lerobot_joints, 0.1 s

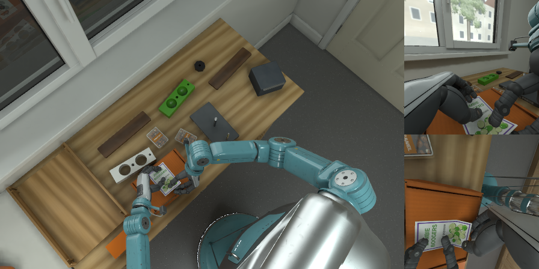R joints 43 11 -53 89 -121 84 7, 432 59 105, 31 79 -53, -63 -25 -74, 16, tips 15 31 124, 21 63 125, 4 62 125. L joints 30 34 -47 90 71 -25 16, 503 65 101, -1 -71 -70, -95 22 -21, 24, tips 14 -27 124, 21 -66 126, 4 -67 126. Torso joints 359. Base. Camera 257 155 1319, 20 -25 -95, -69 -72 4
{"right_j1.pos": 42.5, "right_j2.pos": 10.6, "right_j3.pos": -53.2, "right_j4.pos": 88.6, "right_j5.pos": -120.7, "right_j6.pos": 83.9, "right_j7.pos": 7.0, "right_grip.pos": 17, "right_thumb_x.pos": 15.0, "right_thumb_y.pos": 31.3, "right_thumb_z.pos": 124.2, "right_index_x.pos": 21.0, "right_index_y.pos": 62.9, "right_index_z.pos": 125.4, "right_middle_x.pos": 4.3, "right_middle_y.pos": 62.2, "right_middle_z.pos": 125.3, "left_j1.pos": 29.9, "left_j2.pos": 33.8, "left_j3.pos": -46.9, "left_j4.pos": 90.3, "left_j5.pos": 70.5, "left_j6.pos": -24.7, "left_j7.pos": 15.6, "left_grip.pos": 26, "left_thumb_x.pos": 14.3, "left_thumb_y.pos": -27.0, "left_thumb_z.pos": 124.3, "left_index_x.pos": 21.4, "left_index_y.pos": -66.3, "left_index_z.pos": 125.6, "left_middle_x.pos": 3.9, "left_middle_y.pos": -66.7, "left_middle_z.pos": 125.7, "t1.pos": 358.7, "forward.pos": 0.0, "left.pos": 0.0, "turn_left.pos": 0.0}

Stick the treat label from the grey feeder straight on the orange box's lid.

{"right_j1.pos": 42.6, "right_j2.pos": 10.6, "right_j3.pos": -53.2, "right_j4.pos": 88.6, "right_j5.pos": -120.7, "right_j6.pos": 84.0, "right_j7.pos": 6.9, "right_grip.pos": 17, "right_thumb_x.pos": 14.8, "right_thumb_y.pos": 31.4, "right_thumb_z.pos": 124.2, "right_index_x.pos": 21.0, "right_index_y.pos": 62.8, "right_index_z.pos": 125.3, "right_middle_x.pos": 4.3, "right_middle_y.pos": 62.2, "right_middle_z.pos": 125.3, "left_j1.pos": 30.0, "left_j2.pos": 36.4, "left_j3.pos": -46.5, "left_j4.pos": 90.4, "left_j5.pos": 76.2, "left_j6.pos": -24.7, "left_j7.pos": 11.6, "left_grip.pos": 27, "left_thumb_x.pos": 14.3, "left_thumb_y.pos": -26.0, "left_thumb_z.pos": 124.3, "left_index_x.pos": 21.4, "left_index_y.pos": -66.5, "left_index_z.pos": 125.7, "left_middle_x.pos": 3.9, "left_middle_y.pos": -65.7, "left_middle_z.pos": 125.7, "t1.pos": 358.8, "forward.pos": 0.0, "left.pos": -0.1, "turn_left.pos": 0.0}
